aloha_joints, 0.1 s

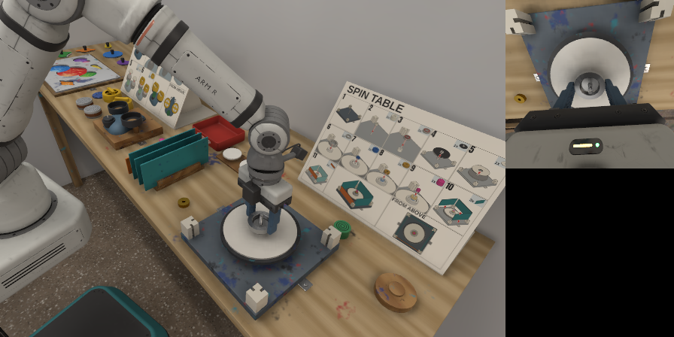R joints 58 34 97 0 49 -45, 356 -472 931, -1 1 -100, -22 -98 -1, 57. Torso joints 490. Base. Camera -61 -725 1443, 66 44 -61, 58 -81 4
[1.011, 0.597, 1.693, -0.001, 0.862, -0.786, 0.52, 0.490, 0.000, 0.000, 0.000]

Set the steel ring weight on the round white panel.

[1.010, 0.611, 1.701, -0.001, 0.837, -0.786, 0.43, 0.490, 0.000, 0.000, 0.000]
